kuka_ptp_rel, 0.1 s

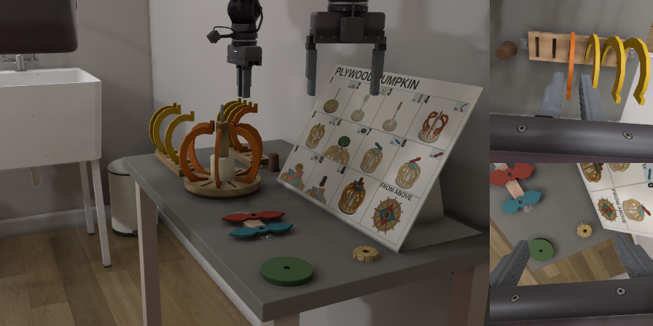R joints 127 47 -136 94 -71 24 -117, 515 -318 1022, 0 0 -100, 93 -38 -1, 95. L joints 105 26 -125 73 -66 21 137, 587 210 938, 0 0 -100, 1 100 0, 17. Torso joints 757. Base. Camera -16 -1044 1146, 42 87 -28, 90 -44 0

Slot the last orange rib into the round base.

L: PTP_REL {A1 -0.04, A2 0.09, A3 -0.03, A4 0.02, A5 0.04, A6 -0.04, A7 -0.06}
